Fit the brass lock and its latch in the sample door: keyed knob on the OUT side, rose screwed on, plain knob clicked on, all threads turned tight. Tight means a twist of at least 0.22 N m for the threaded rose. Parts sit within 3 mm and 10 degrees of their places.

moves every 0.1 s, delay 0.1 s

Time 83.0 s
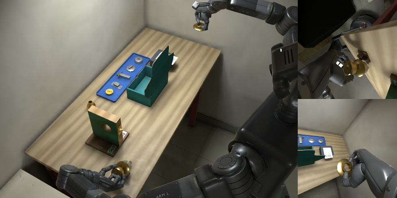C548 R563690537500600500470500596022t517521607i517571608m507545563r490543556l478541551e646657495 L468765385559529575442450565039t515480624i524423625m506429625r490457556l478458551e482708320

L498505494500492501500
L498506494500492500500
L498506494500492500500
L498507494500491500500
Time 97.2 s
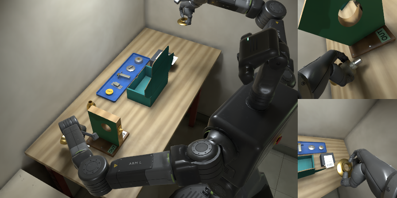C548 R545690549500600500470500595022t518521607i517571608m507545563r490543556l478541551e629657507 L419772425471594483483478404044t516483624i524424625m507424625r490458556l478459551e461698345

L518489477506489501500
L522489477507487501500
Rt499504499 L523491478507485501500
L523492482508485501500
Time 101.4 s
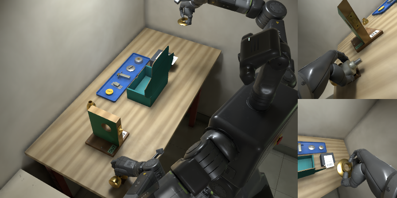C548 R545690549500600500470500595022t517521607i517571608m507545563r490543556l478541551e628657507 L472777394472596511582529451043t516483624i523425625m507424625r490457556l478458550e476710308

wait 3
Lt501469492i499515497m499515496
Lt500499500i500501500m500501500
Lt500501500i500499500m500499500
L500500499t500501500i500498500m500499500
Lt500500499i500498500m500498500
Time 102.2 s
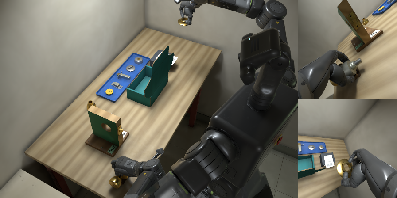C548 R545690549500600500470500595022t517521607i517571608m507545563r490543556l478541551e628657507 L472777394472596510582529451048t516486625i524423625m507423625r490457556l478458550e476710308

L501499499t500501500i500498500m500498500
L500494499t500508499i500492500m500491500r500500503l501501503
L500488499t499513500i500487500m500487500r500501504
L499480499499500499500t499509500i500489500m500490500r500502507l501502506
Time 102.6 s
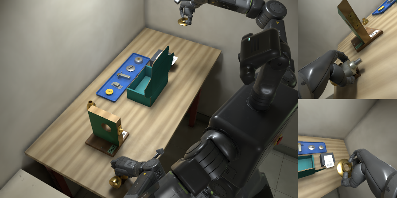C548 R545690549500600500470500595022t517521607i517571608m507545563r490543556l478541551e628657507 L472776393472596510582529451058t516490624i524417625m507417625r490458558l478459552e476710307

L499476498498500496500t499503500i500496500m500496500l500501503
L496479496496500490500t500498500i500501500m500501500r500499503
L493487492493499484500i500502500r500500502l500500502
L491493489490499480500r500500502
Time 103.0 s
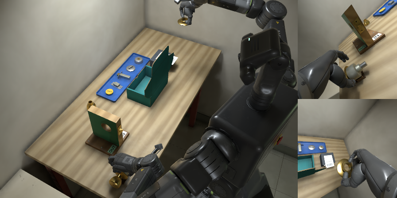C548 R546690549500600500470500595022t517521607i517571608m507545563r490543556l478541551e628657507 L471769392481598507584520450070t515496624i524411626m507411625r490459563l478460556e474702305

L490496487488499477500
L490498487488498476500l501500502
L490499487489498475500r500501501
L490500487489498476500
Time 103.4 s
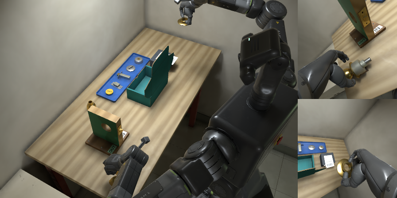C548 R545690549500600500470500595022t517521607i517571608m507545563r490543556l478541551e628657507 L468768387510599491586487452069t515495624i524411625m507411625r490459565l479460558e473694303

L490502488489499476500
L491509490490499479500
L491516493492499483500
L494519494494499488500
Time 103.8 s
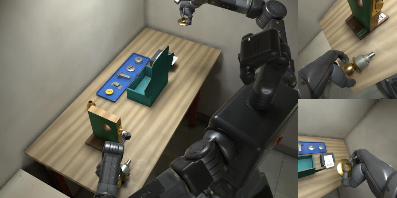C548 R545690549500600500470500595022t517521607i517571608m507545563r490543556l478541551e628657507 L465770382539589478578455457069t515495624i524411625m507411625r490460566l479460559e471695306

L499518495496500492500
L503513496498500496500e498502504
L504508497
hold
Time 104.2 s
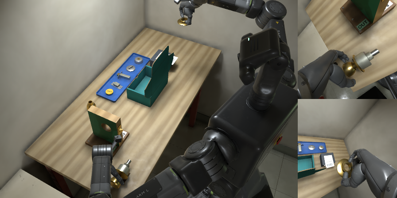C548 R545690549500600500470500595022t517521607i517571608m507545563r490543556l478541551e628657507 L465776381548584474573445460069t515495624i524411625m507411625r490460566l479460559e470697308

hold
hold
L500500500t500496500i500502500m500503500
L500501500t500494500i500505500m500505500
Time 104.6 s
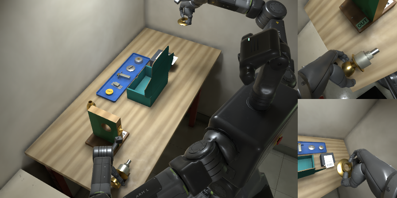C548 R545690549500600500470500595022t517521607i517571608m507545563r490543556l478541551e628657507 L465777380548584474574445460068t515494624i524412625m507412625r490460566l479460559e470697308

Lt500494500m500505500
L500500499t500495500i500505500m500505500
Lt500495500i500505500m500505500
Lt500496500i500505500m500505500
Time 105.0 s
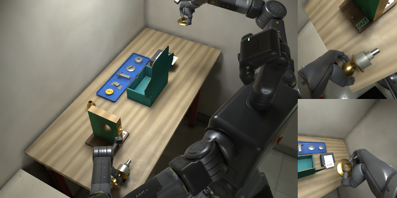C548 R545690549500600500470500595022t517521607i517571608m507545563r490543556l478541551e628657507 L465777380548584474574445460054t515488624i524418625m507418625r490460566l479460559e470697308

Lt500496500i500505500m500505500
Lt500496500i500505500m500505500
Li500505500m500505500
L501499500501500501500t500501500i500505500m499500500
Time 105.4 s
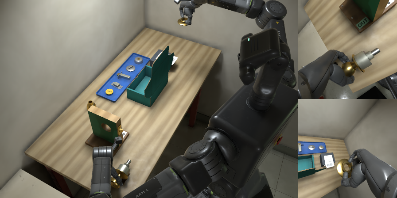C548 R545690549500600500470500595022t517521607i517571608m507545563r490543556l478541551e628657507 L464777380548584474574445460046t515485624i524424626m507423626r490460566l479460559e470697308

L502499499503500506500i500505500
L502498498506500512500t500494500i500502500m500504499
L503498497510500519500t501484498i499505499m500508498r500500498l500500498
L504498497512500523500t501476496i499509498m500512497r500500497
